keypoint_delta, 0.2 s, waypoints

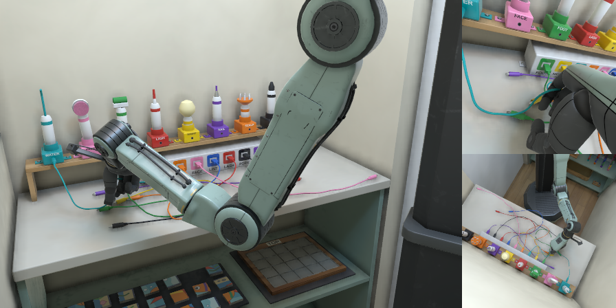R -323 494 986, -24 97 3, 13 0 99, 8, tips 22 38 129, 23 77 132, 8 52 91, -14 48 80. Base. Camera 533, -1 35 94, 100 2 0

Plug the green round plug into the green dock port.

R500500500500500495500500504t500500500i500501500m500500499r500500500
